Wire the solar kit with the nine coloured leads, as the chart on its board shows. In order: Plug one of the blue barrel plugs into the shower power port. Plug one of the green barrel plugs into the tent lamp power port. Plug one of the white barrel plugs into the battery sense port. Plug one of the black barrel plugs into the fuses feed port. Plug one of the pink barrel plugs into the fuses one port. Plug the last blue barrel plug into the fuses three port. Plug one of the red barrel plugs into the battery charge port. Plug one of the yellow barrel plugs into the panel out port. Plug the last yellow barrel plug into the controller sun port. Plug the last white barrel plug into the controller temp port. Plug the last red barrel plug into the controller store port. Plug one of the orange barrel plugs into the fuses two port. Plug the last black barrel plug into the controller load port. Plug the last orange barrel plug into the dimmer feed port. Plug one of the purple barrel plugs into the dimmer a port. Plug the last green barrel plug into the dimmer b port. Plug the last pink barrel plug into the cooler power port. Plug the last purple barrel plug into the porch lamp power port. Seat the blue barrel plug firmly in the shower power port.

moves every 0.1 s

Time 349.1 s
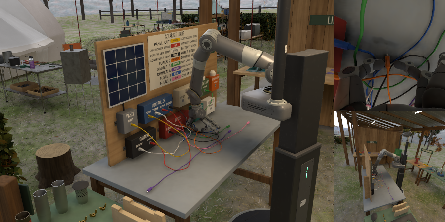C520 R543709732512599510594492465021t500476658i530625657m500521660r470625657e554554681

R500506500
R500503500
hold
hold
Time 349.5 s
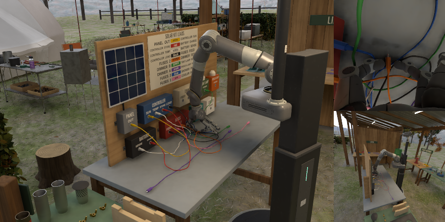C520 R543711732511599510594493465021t500476658i530625657m500521660r470625657e554556681

Rt500505500m500496500
Rm500495500
Rt500505500m500495500
Rt500504500m500495500
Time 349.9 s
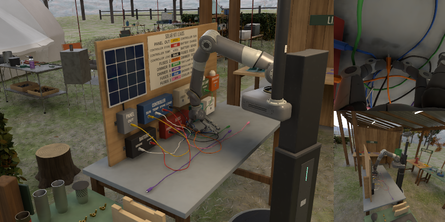C520 R543711732511599510594493465012t500481658i530625657m500517660r470625657e554556681

Rt500503500m500495500
Rt500503500m500495500
R501501500t500504500m500495500
Rt500501498m500497498
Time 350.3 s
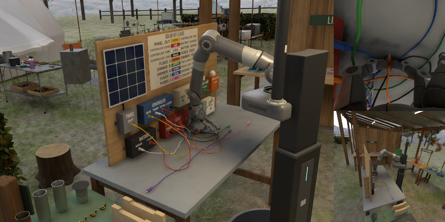C520 R543711732511599510594493465006t500483659i530625657m500513661r470625657e554556681

Rt500503498i500496504m500494497r500497503
Rt500504497i500494505m500493496r500495504
Ri500493506r500494505
R500501500t500505498i500494505m500492496
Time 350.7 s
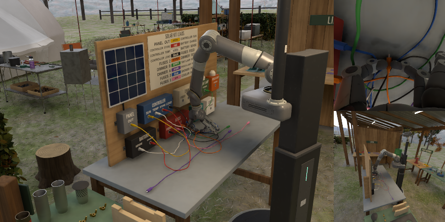C520 R543711732511599510594493465006t500483658i530619662m500512660r470620661e554556681

Ri500493505m500491496r500493505
Rt500506497i500492505m500491495r500492506
R500500500i500493505m500490495r500492506
Rt500507496i500493505m500489494r500492505
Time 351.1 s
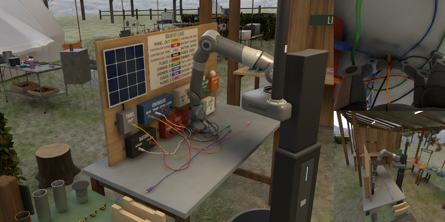C520 R543711732511599510594493465006t500483658i530611667m500512660r470613667e553556681

Ri500494504
Ri500493504r500494504
Ri500494503r500492505
Ri500494503r500492505
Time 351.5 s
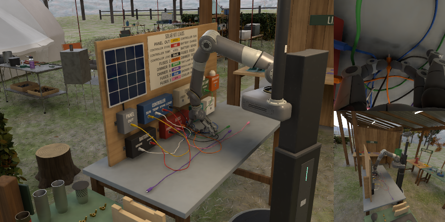C520 R543711732511599510594493465006t500483658i530603672m500512660r470604672e554556681

Ri500493503r500494503
R501499500t500508496i500493503m500487493
R503496499t500509495m500485492r500497501
R506493497501499499500t500510495m500484491r500496502
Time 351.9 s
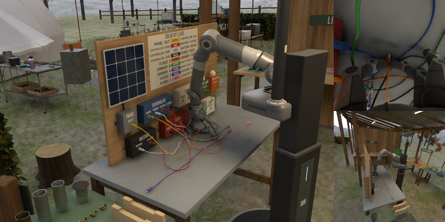C520 R544710731512599510594493465006t500483658i530596675m500512660r470600674e554555681

R512489499503499498500t500509495i500498501m500486492r500495502
R517488504505499497500t500507496i500498501m500489494r500495502
R521492511507499496500
R522495516508498495500
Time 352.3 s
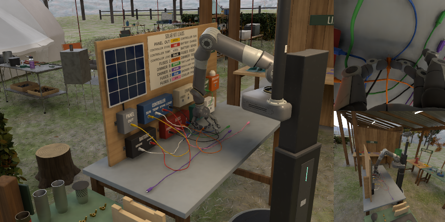C520 R551706734515597518594491466006t500483658i530595676m500512660r470595676e553552676

R521498519508498494500
R520500520509498493500t500509496m500487493
R519503520509498494500t500508496m500488493
R517506519508498495500
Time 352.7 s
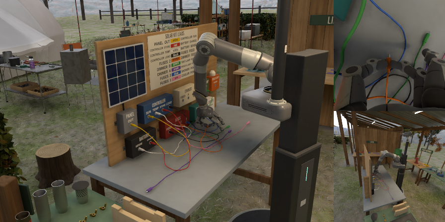C520 R561706744524592532594487468005t500483658i530594676m500512661r470594676e548558670

R513510515506499496500t500507496m500489494
R507512510t500508495m500487492
R502511505502500499500t500507496m500489494
R501509501t500505497m500491495
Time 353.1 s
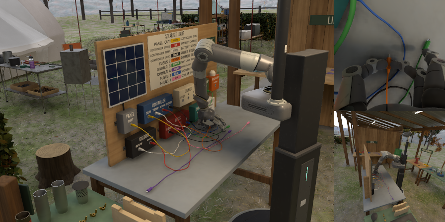C520 R564711748526590536594485468005t500483658i530594676m500512661r470596676e545566669

Rt500502499m500497499
R501504499t500499500m500501500r500498501
Rt500498500m500502500
Rt500496500m500504500
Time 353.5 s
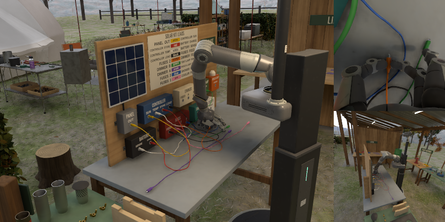C520 R564711748528589535593484469007t500483658i530594676m500513661r470596675e545568668

Rt500495500m500505500
Rt500494500i500514493m500508500r500511495
Ri500517491m500506499r500522487
Ri500521488r500519489
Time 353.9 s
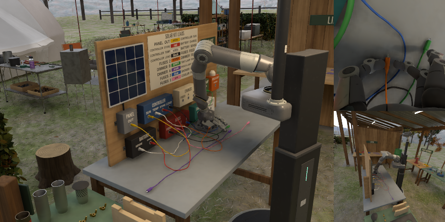C520 R564712748527589536594484468020t500477658i530607670m500521660r470610668e545568668

Ri500518488r500521484
Rt500499500i500514490r500511491
Ri500508493
Ri500504496
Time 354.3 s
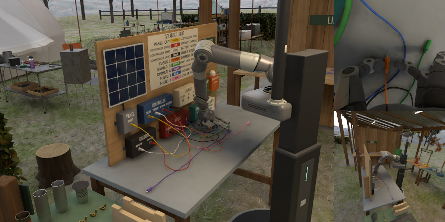C520 R564712748526589536594485468022t500476658i530621660m500522660r470624657e545567668

Ri500503497
R500499500i500505496
R500498500
R500497500
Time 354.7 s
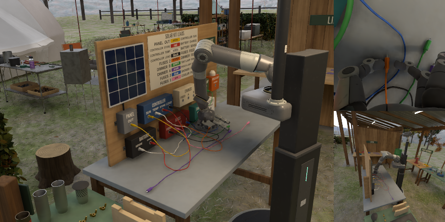C520 R564711748526590536594486468022t500476658i530624657m500522660r470624657e545567668

R500494500i500501499
R499490498
R498487493500500501500
R497486489500500502500
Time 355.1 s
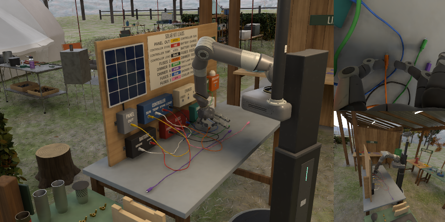C520 R563707746525590536594487468022t500476658i530625657m500522660r470624657e546563666

R496488489501500502500
R497490490501500502500
R498494494
hold
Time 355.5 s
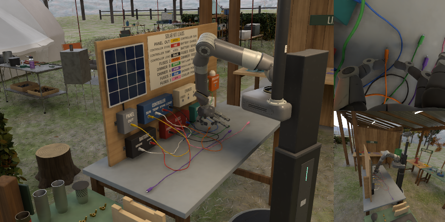C520 R562703742523590537594489468022t500476658i530625657m500522660r470624657e547558663

hold
hold
hold
hold
hold
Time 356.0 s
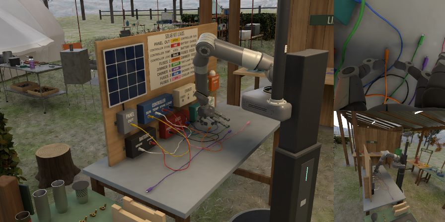C520 R562703742523590537594489468022t500476658i530625657m500522660r470624657e547558663

R500504501500502500500t500501500m500499500
R500508503500503500500e499507506
R500512504500505500500
R500515504500506501500
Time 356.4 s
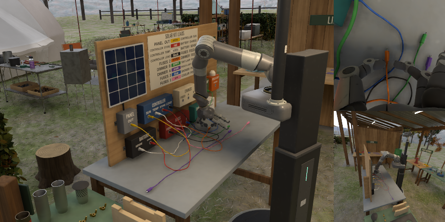C520 R562706743525590536593489464021t500477658i530625657m500521660r470624657e546561664

R500515502
R500512501500501500500
R500508501
R500506500
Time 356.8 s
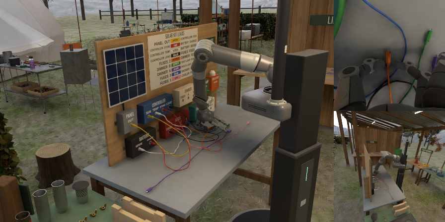C520 R562712744526590535591489461020t500477658i530625657m500521660r470624657e545567666

hold
hold
hold
Rt500503500m500496500
Rt500504500m500495500
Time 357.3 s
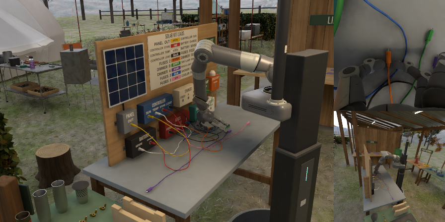C520 R562712744525590535591490461018t500478657i530625657m500519660r470624657e545567666

hold
R501501500t500504500m500495500
Rm500495500
R501501500t500503500m500495500
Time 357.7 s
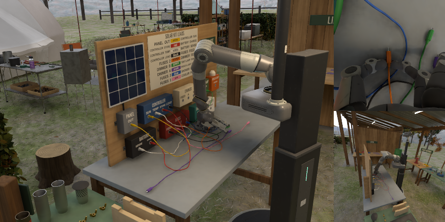C520 R562713744525590535591490461009t500482657i530625657m500514660r470624657e545567666

Rt500503501m500495500
Rt500501499m500497498
Rt500503499i500497503m500494497r500496503
Rt500504498i500495504m500493496r500494505
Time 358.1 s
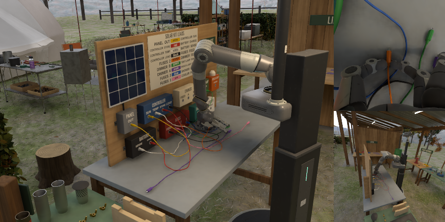C520 R562713744525590535591490461006t500482657i530624658m500512660r470623658e545567666

Ri500495505r500493506
R501502500t500505498i500496504m500492496
Ri500494504m500491496r500493505
Ri500496503m500490495r500492506
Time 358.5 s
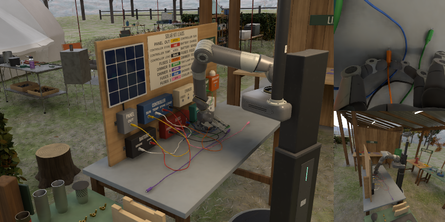C520 R562713744525590535591489461006t500482657i530616665m500512660r470618663e545567666

Rt500506497r500492506
Rt500507497m500489494r500493505
R501501500
Rt500508496i500503497m500487493r500493505
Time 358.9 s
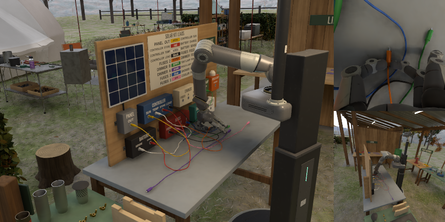C520 R562712744526590535591489461006t500483658i530612668m500512660r470615665e545567666

Ri500503498r500492505
Rt500509496i500503498m500486492
Rt500510495i500503498m500485491
Ri500501499m500484491r500492505
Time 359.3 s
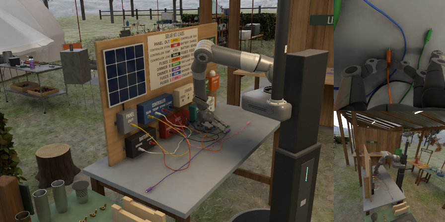C520 R562712744526590534591488461005t500483658i530613666m500512660r470613666e544567666

hold
Rt500511494i500499501m500482490r500492505
Rt500512494i500497502m500482489
Rt500512493i500496503m500481488r500492505
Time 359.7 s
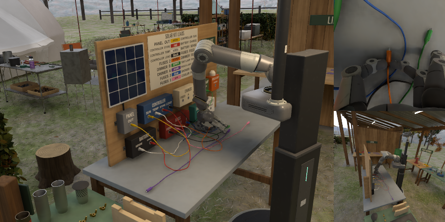C520 R562712744526590534591488461005t500483658i530611668m500511661r470612666e544567666

hold
Rt500513493i500497502m500479487r500492505
Rt500514492i500499500m500479486
R500499501
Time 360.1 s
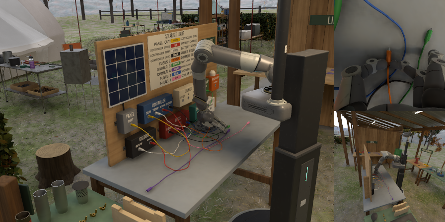C520 R562712744526590534591488461005t500483658i530608670m500511661r470612667e544567666

R501494500t500515491i500498501m500477485
R502486499501499501500i500494504r500492505
R504476497501496501500t500514492i500492504m500478486r500492505
R505468495501492502500t500511494m500484490r500492504
